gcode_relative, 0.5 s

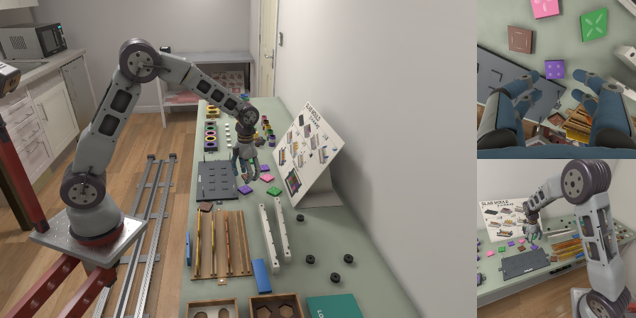R 671 -413 80, -1 0 -100, -55 -83 0, 51, tips 18 -34 147, 18 34 147, -18 34 147, -18 -34 147. Base. Camera -228 -739 708, 80 32 -50, 36 -93 -1

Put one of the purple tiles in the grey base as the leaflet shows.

G91 G1 X1.0 Y0.0 Z-19.2 A0.2 B0.2 C0.3 S51.4
